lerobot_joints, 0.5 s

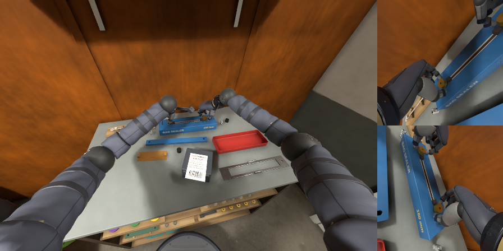R joints 71 23 -66 64 69 -56 -21, 712 -98 71, 18 -9 -98, 61 79 4, 15, tips 15 26 124, 16 69 125, 7 43 66, -9 40 59, -22 39 53. L joints 60 15 -55 78 19 -86 42, 680 107 72, 5 19 -98, -100 -2 -5, 16, tips 14 -25 124, 15 -68 125, 7 -44 66, -9 -40 58, -22 -40 53. Torso joints 630. Base. Head 0 43. Camera 133 0 547, 73 0 -68, 0 -100 0
{"right_j1.pos": 70.5, "right_j2.pos": 23.4, "right_j3.pos": -65.8, "right_j4.pos": 64.3, "right_j5.pos": 69.4, "right_j6.pos": -55.6, "right_j7.pos": -21.1, "right_grip.pos": 16, "right_thumb_x.pos": 15.0, "right_thumb_y.pos": 26.1, "right_thumb_z.pos": 124.5, "right_index_x.pos": 16.1, "right_index_y.pos": 69.4, "right_index_z.pos": 125.3, "right_middle_x.pos": 6.8, "right_middle_y.pos": 43.5, "right_middle_z.pos": 66.1, "right_ring_x.pos": -9.4, "right_ring_y.pos": 40.2, "right_ring_z.pos": 58.5, "right_little_x.pos": -21.5, "right_little_y.pos": 39.5, "right_little_z.pos": 53.0, "left_j1.pos": 60.4, "left_j2.pos": 15.2, "left_j3.pos": -54.6, "left_j4.pos": 78.4, "left_j5.pos": 18.9, "left_j6.pos": -86.4, "left_j7.pos": 42.0, "left_grip.pos": 16, "left_thumb_x.pos": 14.2, "left_thumb_y.pos": -25.3, "left_thumb_z.pos": 123.9, "left_index_x.pos": 14.7, "left_index_y.pos": -68.5, "left_index_z.pos": 125.4, "left_middle_x.pos": 6.9, "left_middle_y.pos": -43.6, "left_middle_z.pos": 66.0, "left_ring_x.pos": -9.4, "left_ring_y.pos": -40.2, "left_ring_z.pos": 58.3, "left_little_x.pos": -21.6, "left_little_y.pos": -39.8, "left_little_z.pos": 52.9, "t1.pos": 630.3, "forward.pos": 0.0, "left.pos": 0.0, "turn_left.pos": 0.0, "pan.pos": 0.0, "tilt.pos": 43.0}

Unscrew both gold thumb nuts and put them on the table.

{"right_j1.pos": 70.3, "right_j2.pos": 15.2, "right_j3.pos": -68.0, "right_j4.pos": 67.6, "right_j5.pos": 30.8, "right_j6.pos": -75.7, "right_j7.pos": 43.8, "right_grip.pos": 18, "right_thumb_x.pos": 15.0, "right_thumb_y.pos": 24.6, "right_thumb_z.pos": 124.5, "right_index_x.pos": 15.0, "right_index_y.pos": 69.7, "right_index_z.pos": 125.3, "right_middle_x.pos": 6.3, "right_middle_y.pos": 43.3, "right_middle_z.pos": 73.3, "right_ring_x.pos": -9.9, "right_ring_y.pos": 40.2, "right_ring_z.pos": 63.4, "right_little_x.pos": -21.1, "right_little_y.pos": 39.4, "right_little_z.pos": 58.0, "left_j1.pos": 60.3, "left_j2.pos": 25.5, "left_j3.pos": -51.9, "left_j4.pos": 77.4, "left_j5.pos": 55.3, "left_j6.pos": -63.9, "left_j7.pos": -13.4, "left_grip.pos": 16, "left_thumb_x.pos": 14.3, "left_thumb_y.pos": -24.5, "left_thumb_z.pos": 123.9, "left_index_x.pos": 14.8, "left_index_y.pos": -68.1, "left_index_z.pos": 125.3, "left_middle_x.pos": 6.4, "left_middle_y.pos": -43.5, "left_middle_z.pos": 72.8, "left_ring_x.pos": -9.9, "left_ring_y.pos": -40.1, "left_ring_z.pos": 63.1, "left_little_x.pos": -21.1, "left_little_y.pos": -39.3, "left_little_z.pos": 57.6, "t1.pos": 629.9, "forward.pos": 0.1, "left.pos": 0.0, "turn_left.pos": 0.0, "pan.pos": 0.1, "tilt.pos": 43.0}
